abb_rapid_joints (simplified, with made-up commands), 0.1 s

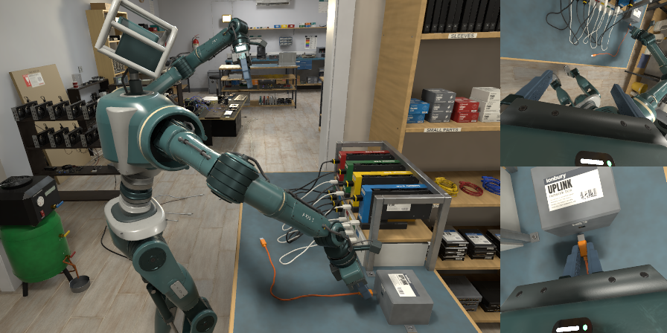R joints 50 95 -90 87 67 -25 49, 359 -661 872, 42 -29 -86, -58 -82 0, 14. L joints 114 19 -74 70 -56 99 -152, 453 10 1329, -9 -43 -90, -58 -71 40, 110. Torso joints 463. Base. Camera -246 -1049 1514, 51 77 -39, 83 -56 -3
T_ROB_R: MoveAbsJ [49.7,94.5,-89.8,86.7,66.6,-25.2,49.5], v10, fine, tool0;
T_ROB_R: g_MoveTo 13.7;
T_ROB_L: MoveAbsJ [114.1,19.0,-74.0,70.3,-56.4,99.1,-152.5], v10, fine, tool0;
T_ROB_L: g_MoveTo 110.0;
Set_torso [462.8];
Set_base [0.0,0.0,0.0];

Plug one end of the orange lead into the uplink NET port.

T_ROB_R: MoveAbsJ [49.7,94.3,-89.5,85.7,68.2,-25.2,47.7], v40, fine, tool0;
T_ROB_R: g_MoveTo 0.0;
Set_base [0.1,0.0,0.0];
